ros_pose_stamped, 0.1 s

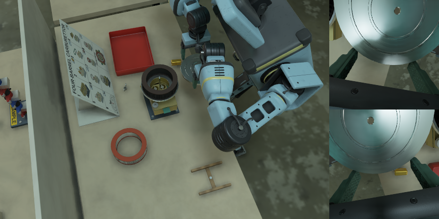R 306 -82 199, 1 5 -100, 100 -2 1, 92. L 308 74 201, -1 -5 -100, -100 0 1, 92. Base. Camera 664 686 1236, -13 -46 -88, -96 28 -1
right_pose: {position: {x: 0.3064, y: -0.0825, z: 0.1995}, orientation: {x: -0.713, y: -0.701, z: -0.022, w: 0.014}}
right_gripper: {position: 0.0919}
left_pose: {position: {x: 0.3079, y: 0.0745, z: 0.2008}, orientation: {x: 0.706, y: -0.708, z: 0.016, w: 0.020}}
left_gripper: {position: 0.0922}
base: {forward: 0.0000, left: 0.0000, turn_left: 0.000}

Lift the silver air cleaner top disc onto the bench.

right_pose: {position: {x: 0.3037, y: -0.0722, z: 0.1644}, orientation: {x: -0.706, y: -0.707, z: -0.033, w: 0.028}}
right_gripper: {position: 0.0896}
left_pose: {position: {x: 0.3050, y: 0.0655, z: 0.1647}, orientation: {x: 0.703, y: -0.709, z: 0.030, w: 0.038}}
left_gripper: {position: 0.0900}
base: {forward: 0.0002, left: -0.0001, turn_left: 0.000}
